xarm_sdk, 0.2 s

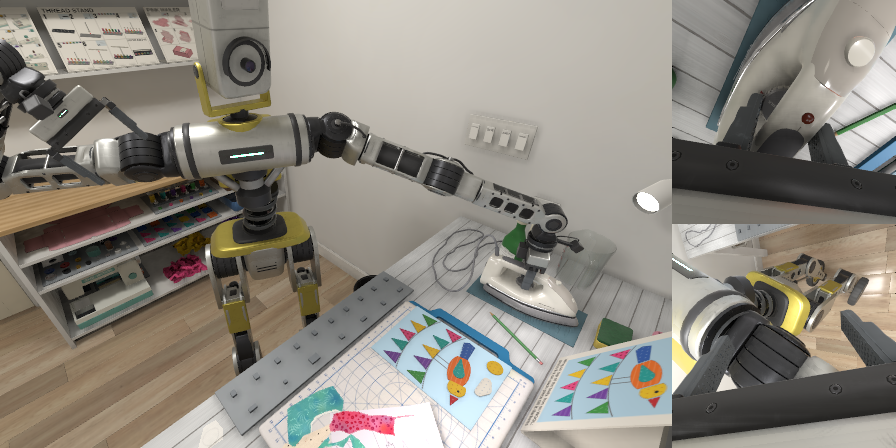R 127 -242 1264, -8 55 -83, 48 -71 -51, 110. L 328 707 840, 0 0 -100, 72 -69 0, 45. Base. Camera 832 -7 1489, -81 24 -54, 29 96 -2
right.set_servo_cartesian([126.9, -241.7, 1263.6, -148.3, -11.6, 26.9])
right.set_gripper_position(850)
left.set_servo_cartesian([328.1, 706.8, 839.8, -179.8, -0.1, 46.3])
left.set_gripper_position(345)
base.move(0.0, 0.0, 0.0)

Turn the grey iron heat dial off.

right.set_servo_cartesian([126.8, -241.5, 1263.4, -148.3, -11.6, 26.9])
left.set_servo_cartesian([327.9, 705.9, 839.8, -179.8, -0.1, 45.6])
left.set_gripper_position(306)
